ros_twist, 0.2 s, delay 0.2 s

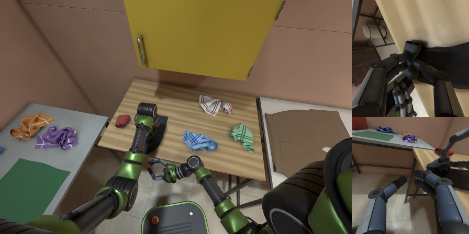R 367 80 800, 48 85 -21, 87 -42 26, 14, tips 0 -16 145, 12 15 147, -12 15 147. L 508 108 821, -31 47 -83, 46 -69 -56, 7, tips 0 12 144, 12 -12 145, -12 -12 146. Base. Head -9 54. Camera 105 -11 1595, 57 -9 -81, -15 -99 0

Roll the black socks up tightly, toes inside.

right_twist: {linear: {x: 0.000, y: 0.000, z: 0.000}, angular: {x: 0.00, y: 0.00, z: 0.00}}
right_gripper: {position: 0.014}
right_thumb: {thumb_x: 0.000, thumb_y: 0.000, thumb_z: 0.000}
right_index: {index_x: 0.000, index_y: 0.000, index_z: 0.000}
right_middle: {middle_x: 0.000, middle_y: 0.000, middle_z: 0.000}
left_twist: {linear: {x: 0.012, y: -0.017, z: 0.001}, angular: {x: -0.43, y: -0.28, z: 0.06}}
left_gripper: {position: 0.020}
left_thumb: {thumb_x: 0.000, thumb_y: 0.000, thumb_z: 0.000}
left_index: {index_x: 0.000, index_y: 0.000, index_z: 0.000}
left_middle: {middle_x: 0.000, middle_y: 0.000, middle_z: 0.000}
cmd_vel: {linear: {x: 0.000, y: 0.000}, angular: {z: 0.00}}
head: {pan: 0.00, tilt: 0.00}
